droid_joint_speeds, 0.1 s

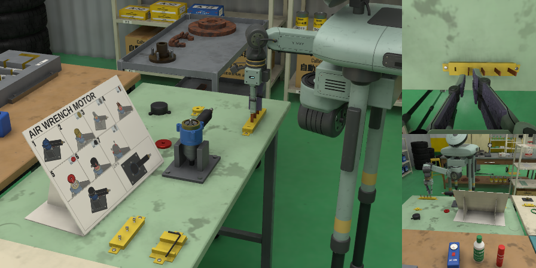R joints 100 100 -73 127 -71 98 22, 524 -203 75, 0 1 -100, 14 -99 -1, 15. Torso joints 572. Base. Camera -219 1513 905, 43 -78 -45, -88 -48 -1

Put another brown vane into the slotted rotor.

[0.00, -0.05, -0.10, 0.03, -0.10, -0.05, 0.00, 0.88, 0.000, 0.000, 0.000, 0.00]
